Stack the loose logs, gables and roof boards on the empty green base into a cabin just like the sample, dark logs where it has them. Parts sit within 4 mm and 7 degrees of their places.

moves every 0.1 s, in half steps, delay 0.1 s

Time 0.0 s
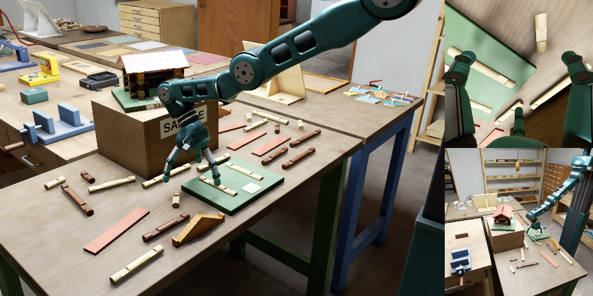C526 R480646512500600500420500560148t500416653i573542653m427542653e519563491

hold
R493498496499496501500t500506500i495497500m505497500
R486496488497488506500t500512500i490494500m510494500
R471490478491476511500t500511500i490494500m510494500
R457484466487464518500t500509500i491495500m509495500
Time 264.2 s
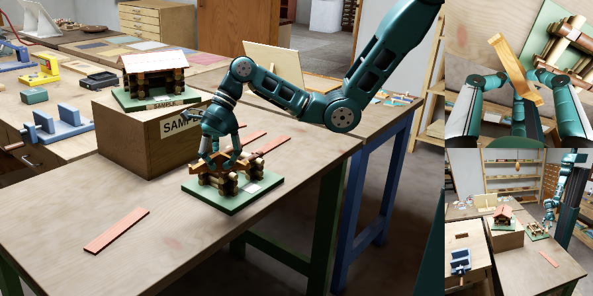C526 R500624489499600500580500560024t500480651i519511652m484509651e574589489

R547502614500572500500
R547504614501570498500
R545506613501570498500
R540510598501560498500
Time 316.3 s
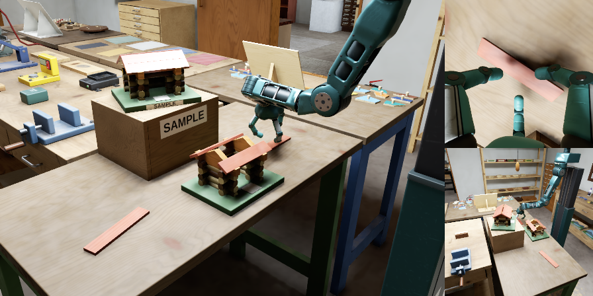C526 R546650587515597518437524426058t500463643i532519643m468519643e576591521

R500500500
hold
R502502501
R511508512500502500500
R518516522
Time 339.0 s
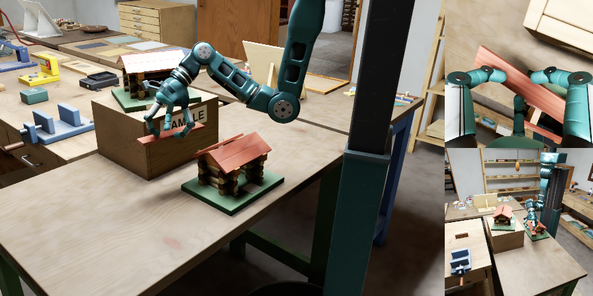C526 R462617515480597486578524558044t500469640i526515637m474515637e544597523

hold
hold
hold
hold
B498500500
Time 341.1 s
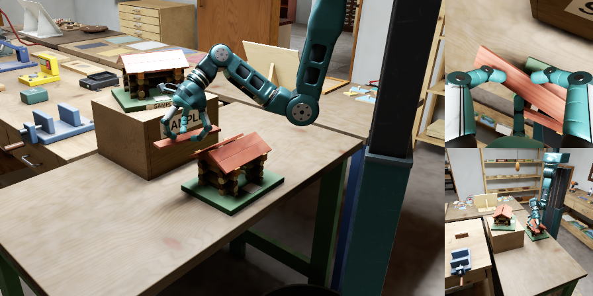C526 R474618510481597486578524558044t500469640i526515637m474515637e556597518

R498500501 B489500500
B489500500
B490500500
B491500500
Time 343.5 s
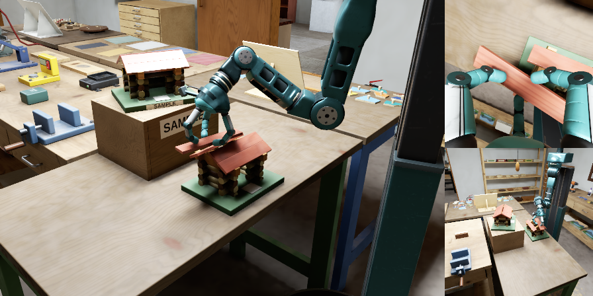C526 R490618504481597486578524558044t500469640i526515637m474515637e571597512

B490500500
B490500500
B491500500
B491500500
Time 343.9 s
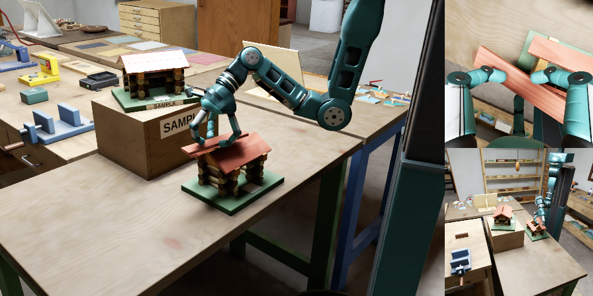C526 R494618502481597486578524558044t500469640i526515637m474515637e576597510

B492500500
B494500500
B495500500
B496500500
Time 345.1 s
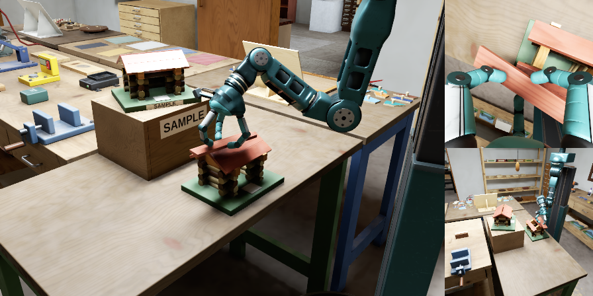C526 R499618500481597486578524558044t500469640i526515637m474515637e581597508

B490500500
B490500500
B490500500
B490500500
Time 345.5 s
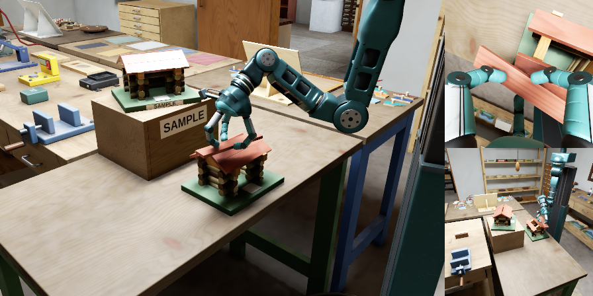C526 R503618498481597486578524558044t500469640i526515637m474515637e585597506

B491500500
B492500500
B493500500
B495500500
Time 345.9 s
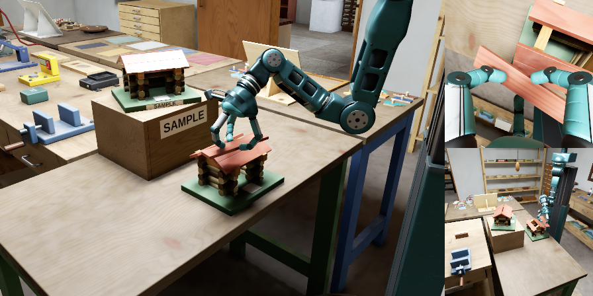C526 R507618497481597486578524558044t500469640i526515637m474515637e589597505

B496500500
hold
hold
hold
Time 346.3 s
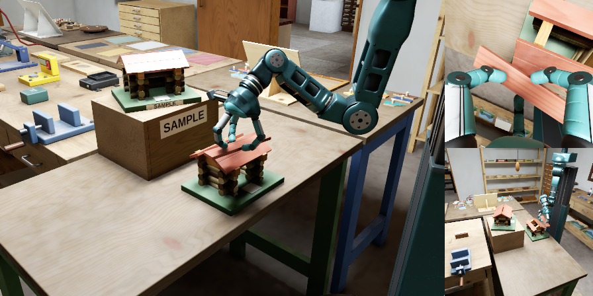C526 R508618496481597486578524558044t500469640i526515637m474515637e591597504

hold
R498496505499498498500
R496494514495498496500
R493496529490496490500
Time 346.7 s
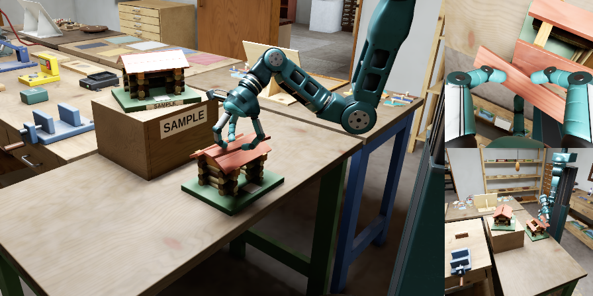C526 R508617497482597485578524558044t500469640i526515637m474515637e590597504

R489498542485492485500
R482500555480488481500
R481500565477486479500
R481500565477486479500
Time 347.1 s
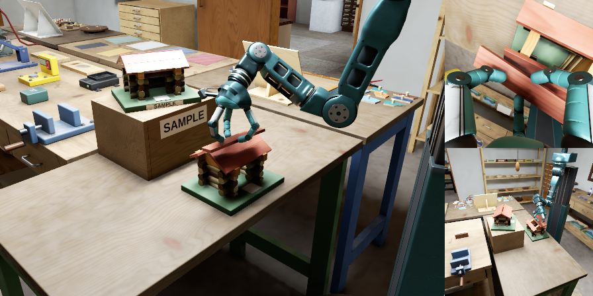C526 R506617507494596472576522561044t500469640i526515637m474515637e580594510

R484502559478488480500
R489502547482490485500
R491502534487494489500
R494504522494496494500
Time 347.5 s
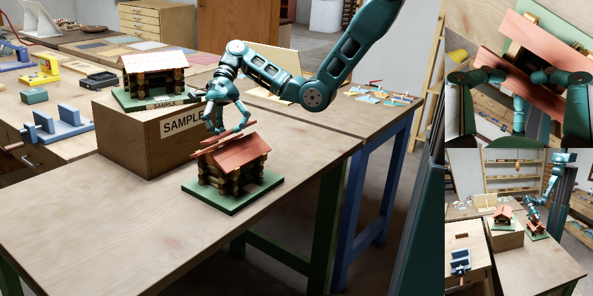C526 R503617518510590458574522564044t500469640i526515637m474515637e566588521

R498504513496498497500
R498502505
hold
R500500500502500499500
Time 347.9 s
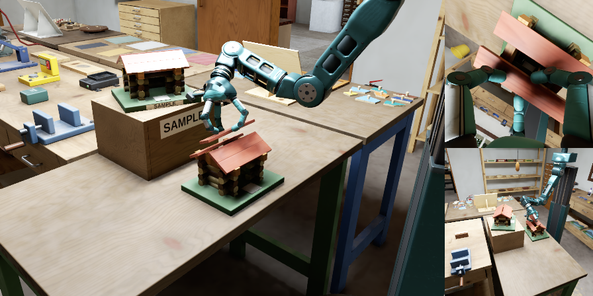C526 R502618520512589455574522564044t500469640i526515637m474515637e564586524

hold
hold
R492508502498500501500
R487516505496500502500
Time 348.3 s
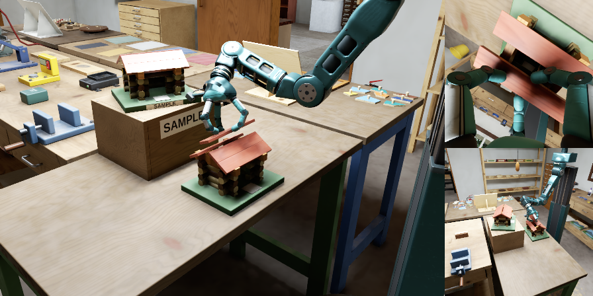C526 R502618520513589456574521564044t500469640i526515637m474515637e563586524

R490518503
R496516500
R501516497
R504516495
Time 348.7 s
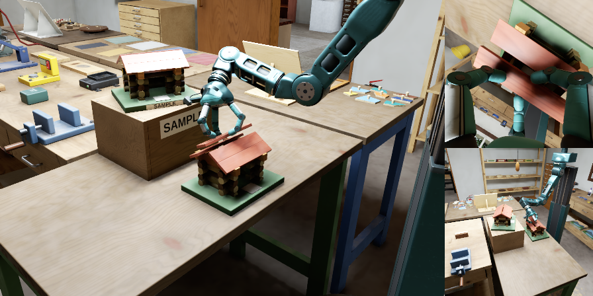C526 R500622521512588454573523564044t500469640i526515637m474515637e562585525

R504512495
R502508499
R500506500
R498504501
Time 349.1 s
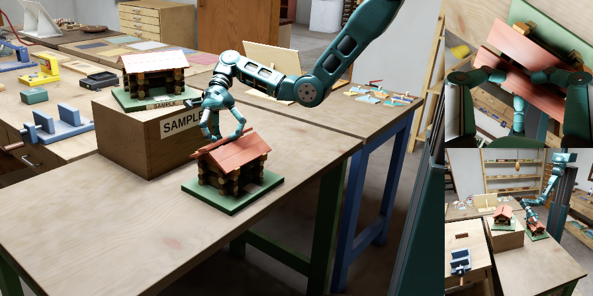C526 R501624520512588455573523564044t500469640i526515637m474515637e563586524

hold
hold
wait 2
R500496500
R503494501i495497498m505497498
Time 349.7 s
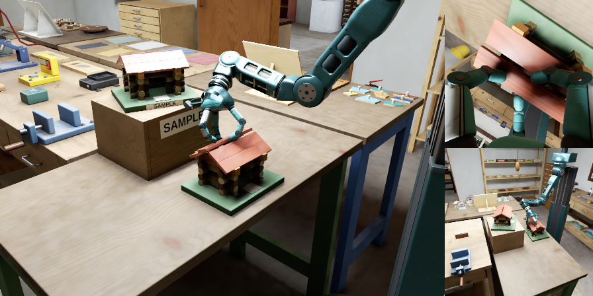C526 R501625520512588455573523564044t500469640i526515637m474515637e563586524

Rt500498500i500500501m501499500
R501496502498500501500t500497501i504502503m497502503
Rt500497501i505503503m496502503
R499496503m496502502
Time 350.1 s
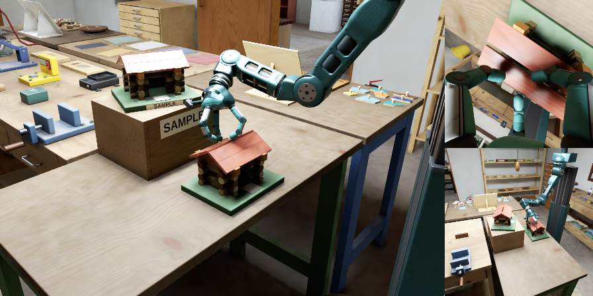C526 R501623521511588454573524564048t500467640i528516639m472516639e563586525

R497492504t500499500
R496486505
R496482502
R500474500
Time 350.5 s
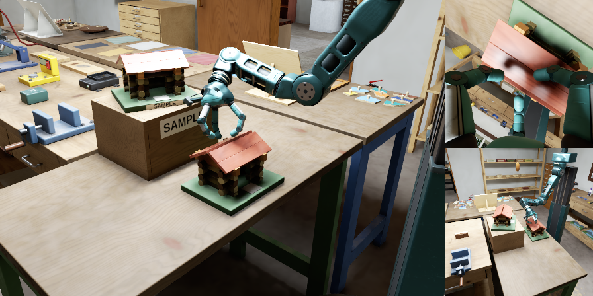C526 R500621521511588454573524564053t500465640i531518641m470518640e563585525

R498456496503500501500
R495440491505500502500
R489436467518500504500
R481442444532500508500
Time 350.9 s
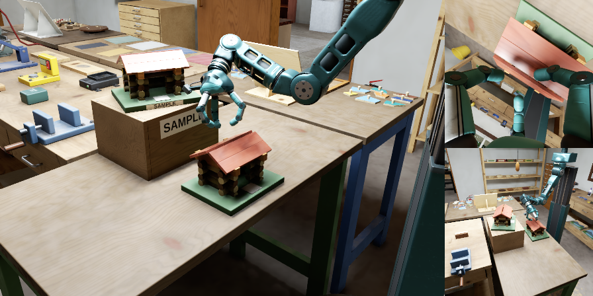C526 R500611520510590457573522564054t500465640i531518641m470518640e561584525

R478464435536500508500
R478488439532500508500
R484500454523500505500
R490504474516500505500
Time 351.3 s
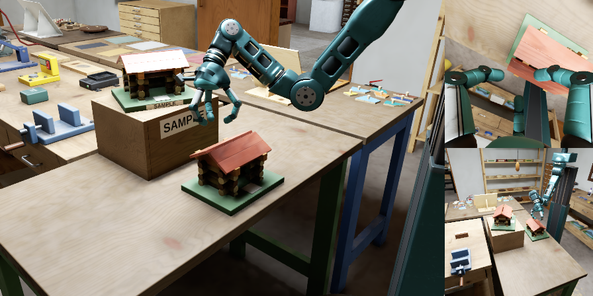C526 R495605507505598481572510569054t500465640i531518641m470518640e559585516

R495504491
hold
hold
hold
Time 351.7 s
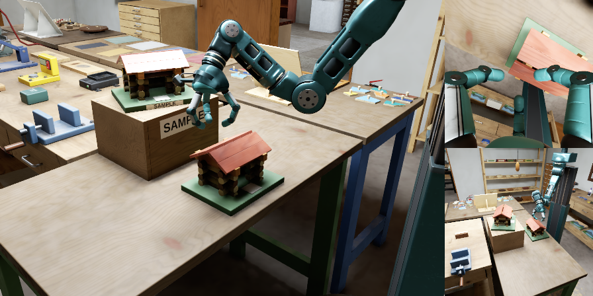C526 R494606506503599486572507569054t500465640i531518641m470518640e559586513

hold
hold
hold
hold
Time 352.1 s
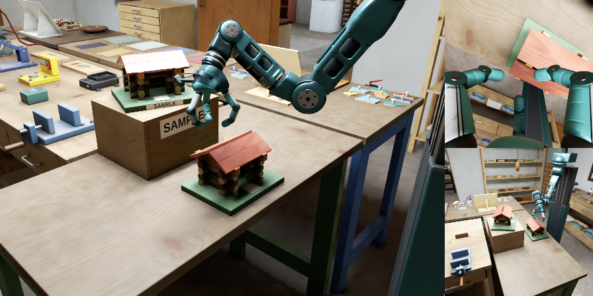C526 R494606506503599486572507569054t500465640i531518641m470518640e559586513

hold
hold
hold
hold
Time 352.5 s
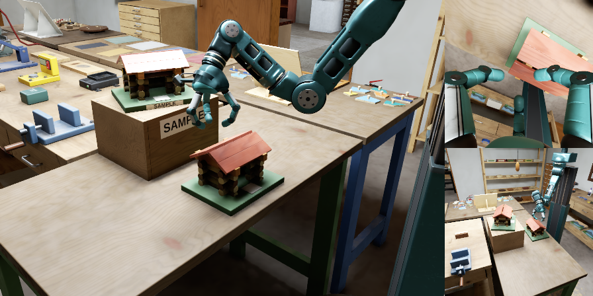C526 R494606506503599486572508569054t500465640i531518641m470518640e559586513

hold
hold
hold
hold
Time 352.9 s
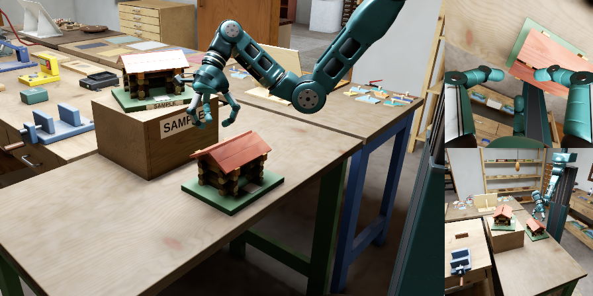C526 R494606506503599486572508569054t500465640i531518641m470518640e559586513

done
